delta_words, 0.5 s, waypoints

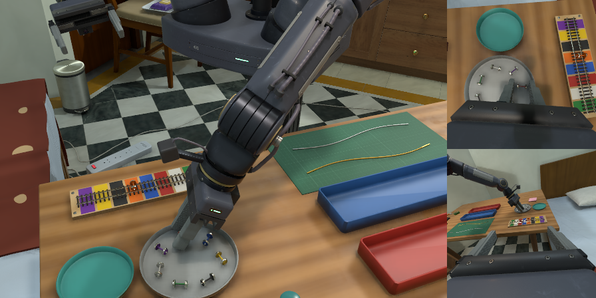R -273 333 852, 45 28 -85, -89 13 -43, 110. L -66 502 467, -46 88 -7, -14 0 99, 30. Camera 523, 0 59 81, 100 0 0

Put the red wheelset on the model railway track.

R right 0 L down 1 away 1 ccw 1 close 7
